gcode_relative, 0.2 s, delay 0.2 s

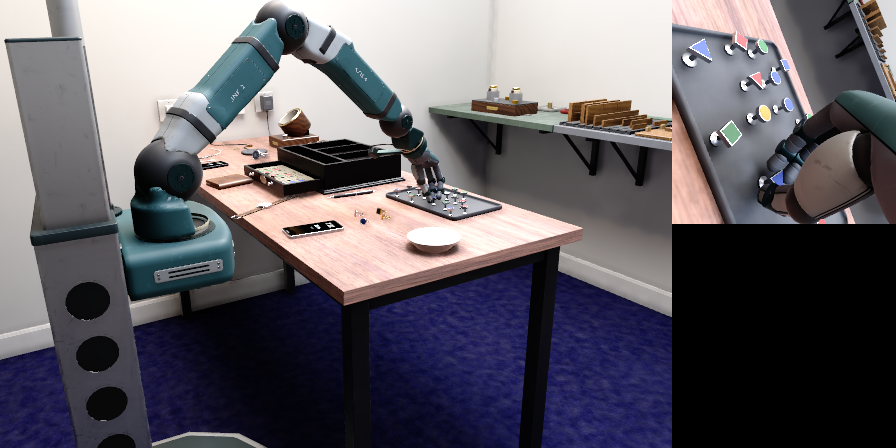R 707 149 28, 14 -20 -97, 86 50 2, 12, tips 15 34 124, 21 61 125, 4 60 125. Base. Camera -80 -1011 419, 39 87 -31, 91 -42 -3

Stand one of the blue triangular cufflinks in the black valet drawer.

G91 G1 X0.0 Y0.0 Z0.0 A0.4 B0.1 C-0.4 S12.3
